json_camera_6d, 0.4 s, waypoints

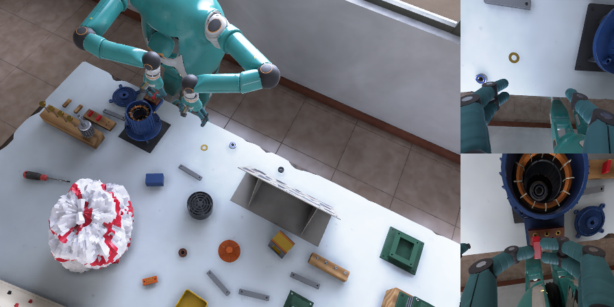R -336 -258 1636, -13 44 89, -86 -50 13, 8, tips 0 -13 129, 12 12 130, -12 13 130. L -165 -161 1629, -5 46 88, -88 -44 18, 91, tips 0 55 145, 12 -54 146, -12 -54 147. Base. Camera 1529, 4 -46 -89
{"right": {"position": [-0.336, -0.258, 1.636], "rotation": [-0.502, 0.747, -0.436, -0.856, -0.502, 0.125], "gripper": 0.008, "thumb": [0.000, -0.013, 0.129], "index": [0.012, 0.012, 0.130], "middle": [-0.012, 0.013, 0.130]}, "left": {"position": [-0.165, -0.161, 1.629], "rotation": [-0.470, 0.771, -0.430, -0.882, -0.436, 0.182], "gripper": 0.091, "thumb": [0.000, 0.055, 0.145], "index": [0.012, -0.054, 0.146], "middle": [-0.012, -0.054, 0.147]}, "base": [0.000, 0.000, 0.000]}

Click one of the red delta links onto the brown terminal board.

{"right": {"position": [-0.336, -0.255, 1.644], "rotation": [-0.502, 0.747, -0.436, -0.856, -0.502, 0.126], "gripper": 0.000, "thumb": [0.000, -0.007, 0.126], "index": [0.012, 0.008, 0.129], "middle": [-0.012, 0.010, 0.129]}, "left": {"position": [-0.165, -0.160, 1.629], "rotation": [-0.469, 0.771, -0.430, -0.882, -0.435, 0.181], "gripper": 0.092, "thumb": [0.000, 0.055, 0.145], "index": [0.012, -0.054, 0.146], "middle": [-0.012, -0.054, 0.147]}, "base": [0.000, 0.000, 0.000]}
